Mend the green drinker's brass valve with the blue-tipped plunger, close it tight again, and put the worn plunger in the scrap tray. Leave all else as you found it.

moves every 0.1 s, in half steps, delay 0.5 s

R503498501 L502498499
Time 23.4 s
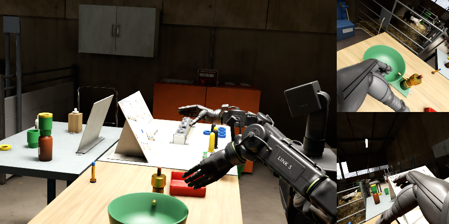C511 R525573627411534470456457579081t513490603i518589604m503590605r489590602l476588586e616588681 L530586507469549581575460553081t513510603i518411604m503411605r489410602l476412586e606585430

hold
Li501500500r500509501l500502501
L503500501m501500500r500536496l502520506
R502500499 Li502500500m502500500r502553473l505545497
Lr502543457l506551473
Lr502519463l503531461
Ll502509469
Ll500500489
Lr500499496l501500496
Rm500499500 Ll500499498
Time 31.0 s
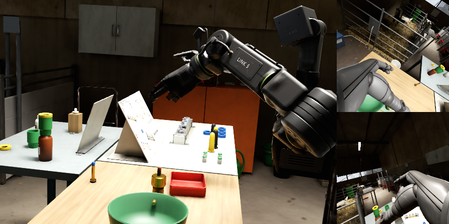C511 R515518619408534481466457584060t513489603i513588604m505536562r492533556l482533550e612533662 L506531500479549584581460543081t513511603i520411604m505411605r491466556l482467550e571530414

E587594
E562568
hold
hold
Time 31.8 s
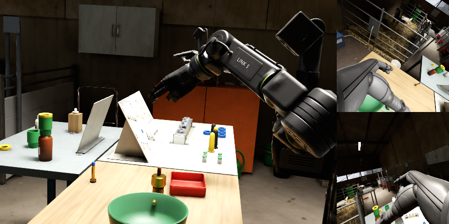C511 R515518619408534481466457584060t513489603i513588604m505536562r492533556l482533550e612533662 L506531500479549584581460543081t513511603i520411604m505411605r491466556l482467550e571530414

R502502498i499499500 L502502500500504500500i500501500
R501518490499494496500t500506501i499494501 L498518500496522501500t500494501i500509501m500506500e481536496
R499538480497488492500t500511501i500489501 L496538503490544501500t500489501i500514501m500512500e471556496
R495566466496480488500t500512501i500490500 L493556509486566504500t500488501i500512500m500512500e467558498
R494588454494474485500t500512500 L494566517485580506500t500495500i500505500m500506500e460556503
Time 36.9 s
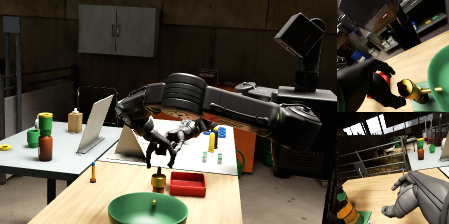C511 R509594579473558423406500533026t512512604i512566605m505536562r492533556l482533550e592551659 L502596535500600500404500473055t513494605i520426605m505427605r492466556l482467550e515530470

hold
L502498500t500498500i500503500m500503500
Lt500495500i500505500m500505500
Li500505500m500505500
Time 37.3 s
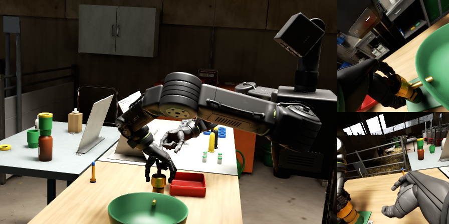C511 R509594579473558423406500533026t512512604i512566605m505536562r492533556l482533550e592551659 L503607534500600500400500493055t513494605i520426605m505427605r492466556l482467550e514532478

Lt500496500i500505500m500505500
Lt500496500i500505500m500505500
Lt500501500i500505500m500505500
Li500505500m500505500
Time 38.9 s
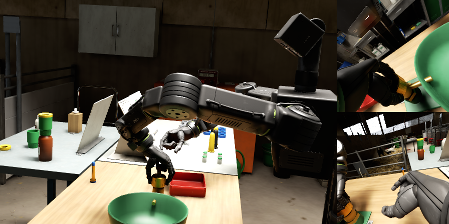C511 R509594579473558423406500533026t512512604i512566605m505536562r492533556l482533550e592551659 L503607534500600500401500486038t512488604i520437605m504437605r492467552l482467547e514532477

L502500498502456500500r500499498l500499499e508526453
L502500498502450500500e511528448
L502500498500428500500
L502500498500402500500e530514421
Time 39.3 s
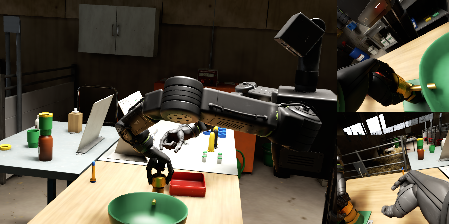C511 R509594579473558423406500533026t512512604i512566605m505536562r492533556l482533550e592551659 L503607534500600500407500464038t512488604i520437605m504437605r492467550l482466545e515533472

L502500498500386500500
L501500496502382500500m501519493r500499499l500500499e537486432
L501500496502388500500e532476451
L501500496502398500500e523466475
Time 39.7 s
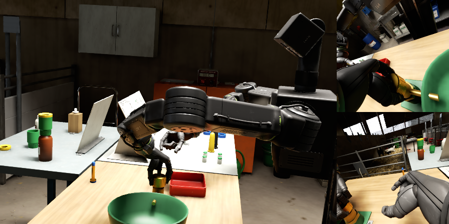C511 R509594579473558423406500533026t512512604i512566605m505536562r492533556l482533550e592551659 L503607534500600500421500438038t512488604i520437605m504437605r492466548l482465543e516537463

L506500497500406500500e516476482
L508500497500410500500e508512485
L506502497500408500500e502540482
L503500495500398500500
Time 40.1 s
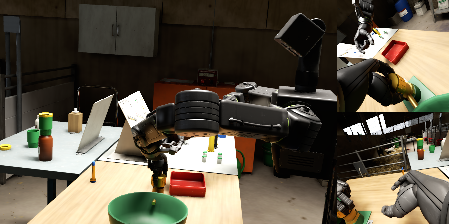C511 R509594579473558423406500533026t512512604i512566605m505536562r492533556l482533550e592551659 L503607534500600499479499402038t512487604i521437605m505437605r492465547l482465543e522537450

L503500495500388502500t509463487i497521494m499521492r499499500
L504500497500380502500e464516559
L504500499500376502500e454486591
L506502499498376500500e454446621
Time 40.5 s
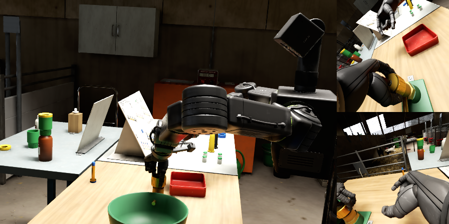C511 R509594579473558423406500533026t512512604i512566605m505536562r492533556l482533550e592551659 L503607534501600499543499410037t509486604i521437605m505436605r492465547l481465542e525536444

L506502499498376500500e466414650
L506502499496376501500e484392668
L506500499496376501500e505396669
L506500497494376499500e519418657
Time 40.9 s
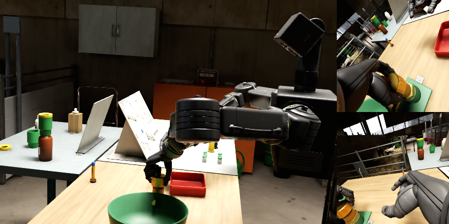C511 R509594579473558423406500533026t512512604i512566605m505536562r492533556l482533550e592551659 L502607534501600501592499461037t512486604i521436605m504436605r491464547l481465542e520539452

L506502499496376499500e530436643
L504502499496376499500e533454627
L504500499498378500500t504467490i497521494m500518494e528476601
L504500501498396500500t501484497i498510498m501508498e518496570
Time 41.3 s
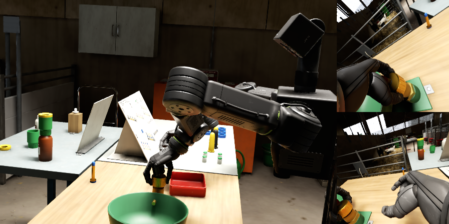C511 R509594579473558423406500533026t512512604i512566605m505536562r492533556l482533550e592551659 L502607534501600502593499536037t512486604i521436605m504436605r491464547l481465542e517522478

L504500501500422500500t499500500i500499500m500499500e510502547
L502502502500454498500t499501500m500499500
Lt499501500i500499500m500499500
L502500500t500502500i500499500m500499500
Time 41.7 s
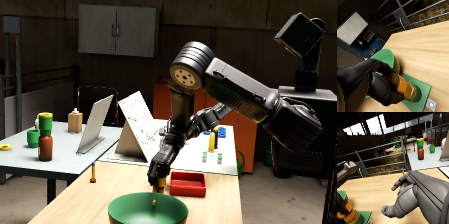C511 R509594579473558423406500533026t512512604i512566605m505536562r492533556l482533550e592551659 L503607534500600500543500591037t515487604i521436605m504437605r491464547l481465542e522513500

Lt500503500i500497500m500497500
Lt499507500i499493500m500492500r500501504l500501503
Lt499505500m501492500r500501503
Lt499502500i499498500m501497500r500501506l501501505
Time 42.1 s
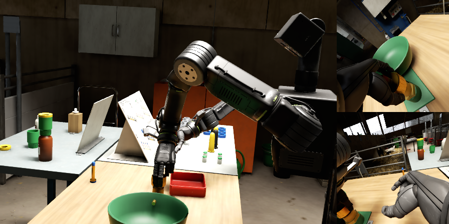C511 R509594579473558423406500533026t512512604i512566605m505536562r492533556l482533550e592551659 L503607534500600500509500600042t514488605i521433605m504434605r491464547l481465542e523512506

Li500502500m501501500r500500503l501500502
L499500494t499499500r500500503
Ll500500501
Lm500501500r500500502
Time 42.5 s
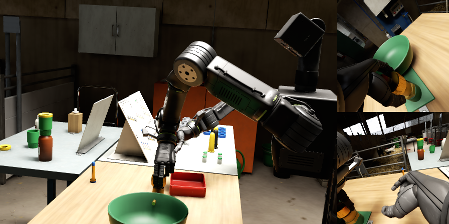C511 R509594579473558423406500533026t512512604i512566605m505536562r492533556l482533550e592551659 L503607534500600500508500600054t514494605i520427605m504427605r491465550l481466545e523513506

hold
L502498498l500500501
Lr500501501
L502498498500504502500
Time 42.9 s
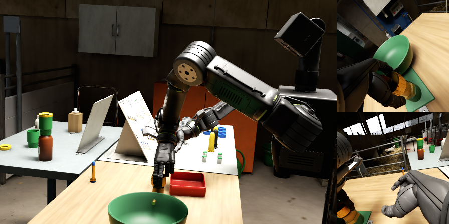C511 R509594579473558423406500533026t512512604i512566605m505536562r492533556l482533550e592551659 L503607534500600500508500600053t513494605i520428605m505428605r491465553l482466547e523513506

L500494498500518502500l501500501e508490503
L500492498500540500500
L500492498500574500500
L502496498500602500500l500501501
L503498495500620500500e492490439
L504498497500624500500e485498417
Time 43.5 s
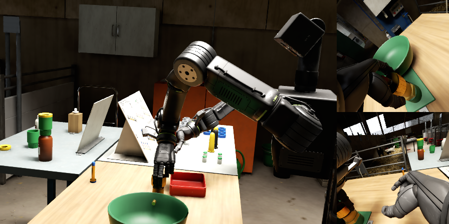C511 R509594579473558423406500533026t512512604i512566605m505536562r492533556l482533550e592551659 L503607534500600500509500600052t513493605i520428605m505428605r491466555l481466549e524512506

L502500498502624500500e480510398
L502500500502624500500e477528378
L504500499502624502500e475558346
L502498498502624502500e482586325
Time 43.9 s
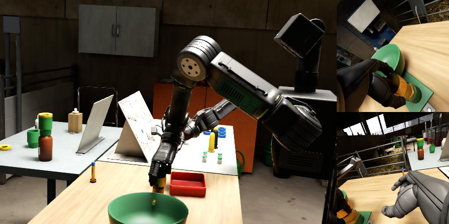C511 R509594579473558423406500533026t512512604i512566605m505536562r492533556l482533550e592551659 L502606534500600500546500589052t513493605i520428605m505428605r491466555l482467550e526508504

L499498496504624501500e501602318
L499498494502624502500e518606338
L499500494502624502500e530594367
L499500494502622502500e531572403
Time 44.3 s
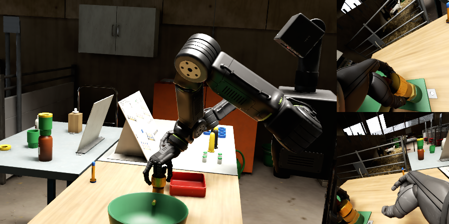C511 R509594579473558423406500533026t512512604i512566605m505536562r492533556l482533550e592551659 L502606534501600499598499521052t513493605i520428605m505428605r491466555l482467550e521512480

L497498496504612501500e523534446
L496498499504602501500e509522479
L494498501504598499500e497542492
L496498501502602500500
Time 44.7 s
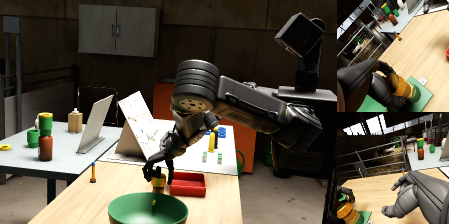C511 R509594579473558423406500533026t512512604i512566605m505536562r492533556l482533550e592551659 L503606534501600499584498446052t513493605i520428605m505428605r491466555l482467550e523529451

L500498500504610499500
L502498500504618499500
L502498502504622499500
L503498504502624500500e457524583
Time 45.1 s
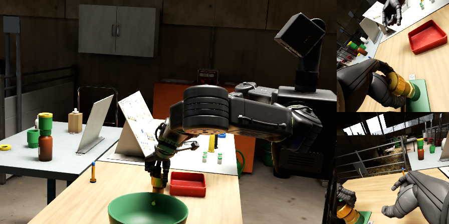C511 R509594579473558423406500533026t512512604i512566605m505536562r492533556l482533550e592551659 L503606533500600498530498405052t513493605i520428605m505428605r491466555l482467550e526536444

L505498503502626500500e457496599
L505498503500626500500e461462614
L504498501500616500500t500496500i500504500m500504500e473422625
L502498500498590500500t500495500i500505500m500505500e486410619
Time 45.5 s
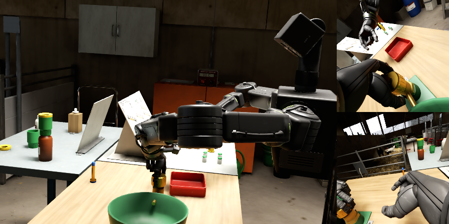C511 R509594579473558423406500533026t512512604i512566605m505536562r492533556l482533550e592551659 L502606533500600499463499407052t513493605i520428605m505428605r491466555l482467550e521545449

L499496496498558502500i500505500m500505500e498420591
L497496496498528502500t500501500i500505500m500505500
Lt500501500i500505500m500505500
Lt500497500i500502500m500501500
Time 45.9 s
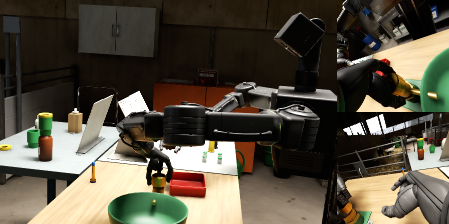C511 R509594579473558423406500534026t512512604i512566605m505536562r492533556l482533550e592551659 L503606534501600501408501460052t513493605i520429605m505428605r491466555l482467550e514541468

L499500496500492502500t501481497i499509498m500508498r500500498l501500498
L499500496500478502500t502468491i498516496m500514495
L501500496500454500500t503463488i498520495m499519494r500500497l501500498e502518455
L502498498500422500500t504465488l501500498e507534420
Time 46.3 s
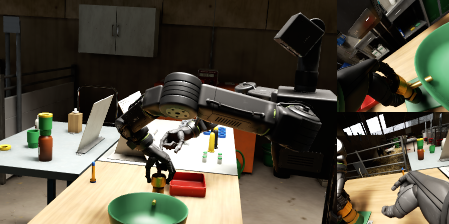C511 R509594579473558423406500533026t512512604i512566605m505536562r492533556l482533550e592551659 L503606534501600500400501493043t513490605i520434606m505434605r491466555l482467550e514531478

L502498498500396500500r500500498e517550389
L500498498500380500500m500518494r500500498l500500498e528546381
L500498498500376500500r500500498l500500498
L500500498502374500500
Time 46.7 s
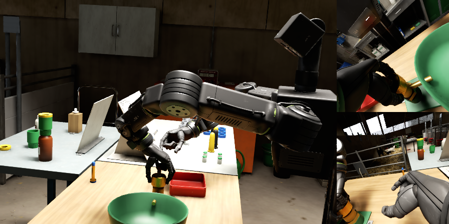C511 R509594579473558423406500533026t512512604i512566605m505536562r492533556l482533550e592551659 L502606534500600500401500486039t512486604i520435605m506435605r491466554l482467549e514531476

L500500498502378500500t505466488m499519493r500500498l500499498e539482430
L500498498502390500500e532476451
L500500498502402500500
L502500498502410500500r500499499l500499499e515456494
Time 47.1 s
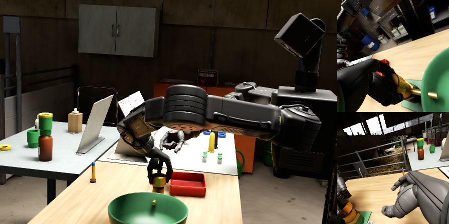C511 R509594579473558423406500533026t512512604i512566605m505536562r492533556l482533550e592551659 L502606534500600499422499437038t512486604i521436605m505435605r491467552l482467547e517537461

L504500497500414500500e509486493
L504500497500416500500e504528483
L501500496500406500500
L501500496500390502500r500499499l500499499
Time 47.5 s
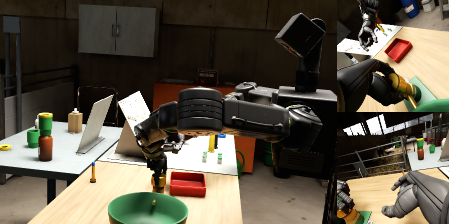C511 R509594579473558423406500533026t512512604i512566605m505536562r492533556l482533550e592551659 L502606534500600499486499401038t513486604i521435605m505435605r492467549l482466544e523535448

L500500498500380502500
L500500498501374504500e456506579
L502500498500374502500e454472609
L502500498498374502500t502466488i497520495m500518494r500499499e462434638
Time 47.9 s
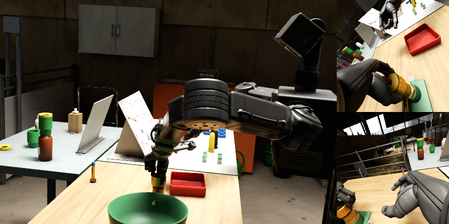C511 R509594579473558423406500533026t512512604i512566605m505536562r492533556l482533550e592551659 L503606534501600499540499408038t513486604i521435605m505435605r492466548l482465543e526532445

L502500498498376500500e481404660
L502500498496374501500e501398667
L499500496496374501500e515416657
L501500496496374501500e525440638
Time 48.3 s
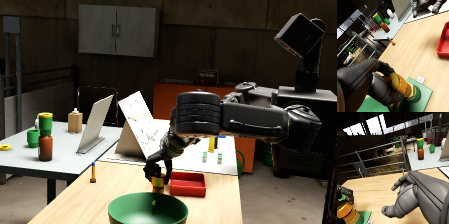C511 R509594579473558423406500533026t512512604i512566605m505536562r492533556l482533550e592551659 L502606534501600501594499465038t514486604i521435605m505435605r492465547l481464543e519535456

L501500496498374500500e526462616
L501500496500374500500t502466489i498518496m500517495e523478596
L502500498500392500500t500483497i499509499m500508498e518490572
L502500498500420500500t500499500i500499500m500499500e513498549
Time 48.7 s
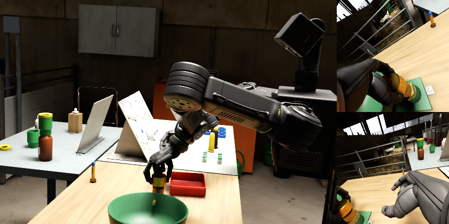C511 R509594579473558423406500533026t512512604i512566605m505536562r492533556l482533550e592551659 L502606534501600501595499532038t514486604i520435605m505435604r492464547l481464543e517522477

L502500498500452500500t501500500i500498500
Lt501501500i500498500m500498500
Lt501501500i500498500m500498500
Lt501502500i500497500m500497500
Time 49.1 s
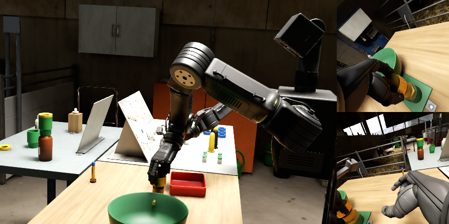C511 R509594579473558423406500533026t512512604i512566605m505536562r492533556l482533550e592551659 L502606534500600500536500593038t513487604i521436605m506436605r492464547l481464542e522513501

Lt500507499i499494500m500494500r500500501l500501501
Lt500505500i499496500m500496500r500502505l501502503
L502500498500502500500t499502500r500501504l501502505
L502498498500516500500r500501506l500501503
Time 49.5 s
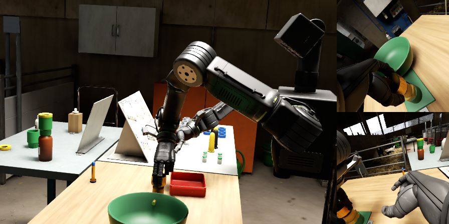C511 R509594579473558423406500533026t512512604i512566605m505536562r492533556l482533550e592551659 L502606534500600500507500600043t513490604i521434605m506433605r492464547l481464542e523513504

L502496498500534500500t500498500
L502496498502568500500r500501504l500500501e511476492
L502498498500598500500t500499500r500500502
L502498498500618500500l501500501e504476457
